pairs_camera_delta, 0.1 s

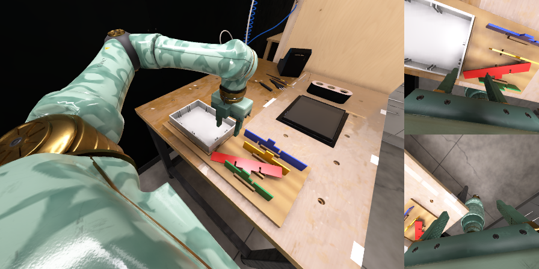R 469 222 87, 0 67 74, 25 72 -65, 110. L 87 -24 461, 5 66 75, 74 48 -47, 60. Base. Head 46 48. Camera 468, 0 -67 -74

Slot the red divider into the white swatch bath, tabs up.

R: position x=+0 y=+0 z=+0 rotation rx=+0.0 ry=+0.0 rz=+0.0 | L: position x=+36 y=+25 z=-22 rotation rx=+1.6 ry=+17.6 rz=+18.1
